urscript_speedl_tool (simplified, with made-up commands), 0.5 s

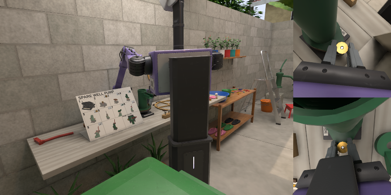R 0 397 1444, -27 90 -34, -78 0 63, 27. L -112 397 1348, 71 69 -14, -20 0 -98, 28. Base. Camera 1282, -1 23 97, 100 5 0

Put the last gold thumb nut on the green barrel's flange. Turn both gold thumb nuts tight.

right: speedl(in_tool([-0.001, 0.002, 0.000, -0.19, 0.01, 0.37]), a=5)
right: rq_move(149)
left: speedl(in_tool([0.001, 0.000, -0.001, -0.32, 0.00, 0.28]), a=5)
left: rq_move(149)
set_base([0.000, 0.000, 0.002])
